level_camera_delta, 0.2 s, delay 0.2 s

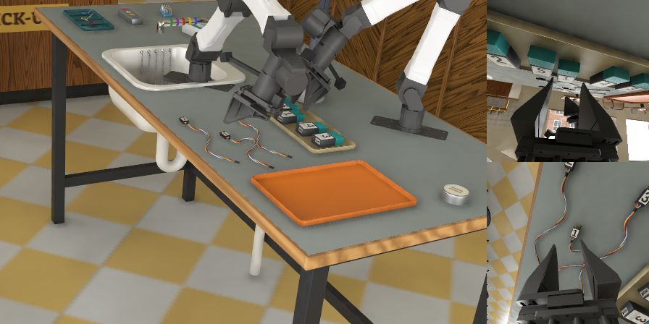R 47 725 1783, -33 94 0, 44 16 88, 44. L 225 733 1945, -54 76 -35, 54 0 -84, 50. Camera 783, 4 43 90, 99 -10 0

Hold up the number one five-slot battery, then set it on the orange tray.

R500500500500500500501 L501509498500499498500
